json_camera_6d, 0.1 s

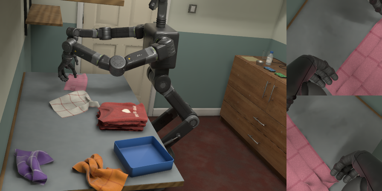R -484 -207 2079, 36 84 41, -83 49 -27, 45, tips 15 17 125, 21 77 126, 4 77 125, -12 78 121, -27 79 109. L -451 -114 1881, 34 83 43, 92 -20 -34, 45, tips 15 -17 124, 21 -77 126, 4 -77 125, -12 -77 122, -28 -79 109. Base. Camera 784, 13 -91 -40
{"right": {"position": [-0.484, -0.207, 2.079], "rotation": [0.426, 0.245, -0.871, -0.830, 0.488, -0.269], "gripper": 0.045, "thumb": [0.015, 0.017, 0.125], "index": [0.021, 0.077, 0.126], "middle": [0.004, 0.077, 0.125], "ring": [-0.012, 0.078, 0.121], "little": [-0.027, 0.079, 0.109]}, "left": {"position": [-0.451, -0.114, 1.881], "rotation": [0.197, -0.515, 0.834, 0.918, -0.202, -0.341], "gripper": 0.045, "thumb": [0.015, -0.017, 0.124], "index": [0.021, -0.077, 0.126], "middle": [0.004, -0.077, 0.125], "ring": [-0.012, -0.077, 0.122], "little": [-0.028, -0.079, 0.109]}, "base": [0.000, 0.000, 0.000]}

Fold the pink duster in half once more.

{"right": {"position": [-0.484, -0.218, 2.074], "rotation": [0.435, 0.264, -0.861, -0.851, 0.431, -0.299], "gripper": 0.045, "thumb": [0.015, 0.017, 0.125], "index": [0.021, 0.077, 0.126], "middle": [0.004, 0.077, 0.125], "ring": [-0.012, 0.078, 0.121], "little": [-0.027, 0.080, 0.109]}, "left": {"position": [-0.450, -0.125, 1.876], "rotation": [0.204, -0.495, 0.845, 0.938, -0.147, -0.313], "gripper": 0.045, "thumb": [0.015, -0.016, 0.125], "index": [0.021, -0.077, 0.126], "middle": [0.004, -0.077, 0.125], "ring": [-0.012, -0.077, 0.122], "little": [-0.028, -0.079, 0.109]}, "base": [0.000, 0.000, 0.000]}
